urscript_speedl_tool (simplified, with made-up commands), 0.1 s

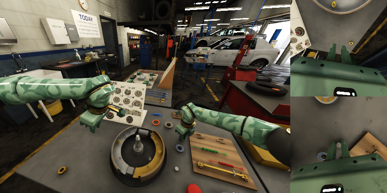R 226 518 376, 1 100 0, 86 -1 52, 17. L -212 324 287, -36 93 10, -26 0 -97, 18. Base. Head 14 31. Camera 1394, 0 51 86, 100 0 0

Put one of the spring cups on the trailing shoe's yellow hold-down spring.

right: speedl(in_tool([-0.001, -0.012, -0.072, 0.01, -0.02, -0.04]), a=5)
right: rq_move(234)
left: speedl(in_tool([0.000, 0.000, 0.000, 0.00, 0.00, 0.00]), a=5)
left: rq_move(213)
set_base([0.000, 0.000, 0.00])
set_head([0.00, 0.00])
